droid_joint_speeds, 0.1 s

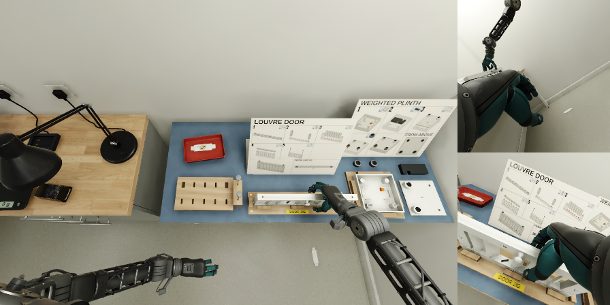R joints -1 56 -34 102 50 -31 17, 435 -270 945, -7 24 -97, 96 28 0, 53, tips 15 13 124, 24 80 125, 6 81 125, -10 40 65. L joints -17 31 -60 66 -15 36 8, 73 64 748, 13 -48 -87, -23 84 -50, 42, tips 14 -18 124, 24 -75 125, 6 -75 125, -10 -40 67. Torso joints 593. Base. Head 16 67. Camera 216 16 1732, 38 10 -92, 27 -96 0

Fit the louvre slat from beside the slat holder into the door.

[0.19, 0.17, -0.18, -0.23, 1.06, 0.22, -0.66, 0.45, 0.000, 0.000, 0.000, 0.000, 0.000, 0.000, 0.000, 0.000, 0.000, 0.000, 0.000, 0.000, 0.00, -0.01, 0.00, 0.00, 0.00, 0.00, 0.00, 0.57, 0.000, 0.000, 0.000, 0.000, 0.000, 0.000, 0.000, 0.000, 0.000, 0.000, 0.000, 0.000, 0.000, 0.000, 0.000, 0.00, 0.00, 0.00]
